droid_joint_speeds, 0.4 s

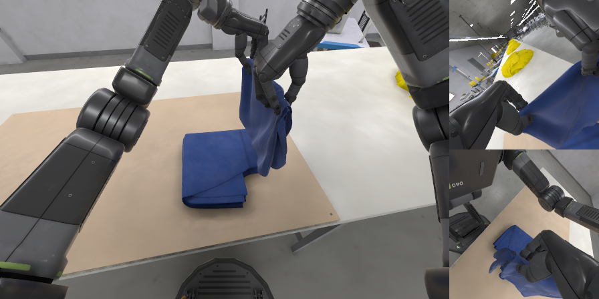R joints 99 32 -54 97 112 -105 -23, 398 -107 324, 3 -21 -98, -15 97 -21, 4, tips 14 30 125, 21 49 125, 2 48 126, -12 47 122, -27 49 110. L joints 92 -1 -37 52 82 -85 -34, 582 -87 321, 3 -26 -97, -15 95 -26, 3, tips 17 -29 123, 21 -48 125, 5 -46 125, -12 -45 120, -28 -49 109. Torso joints 246. Base. Head 0 45. Camera 116 -1 525, 65 0 -76, 0 -100 0

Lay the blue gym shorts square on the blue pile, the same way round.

[-0.05, 0.13, -0.23, 0.10, -0.03, 0.23, -0.12, 1.00, 0.000, 0.000, 0.000, 0.000, 0.000, 0.000, 0.000, 0.000, 0.000, 0.000, 0.000, 0.000, 0.000, 0.000, 0.000, -0.09, 0.04, -0.19, -0.03, 0.11, 0.18, -0.10, 1.00, 0.000, 0.000, 0.000, 0.000, 0.000, 0.000, 0.000, 0.000, 0.000, 0.000, 0.000, 0.000, 0.000, 0.000, 0.000, -0.002, 0.000, 0.000, 0.000, 0.00, 0.00]
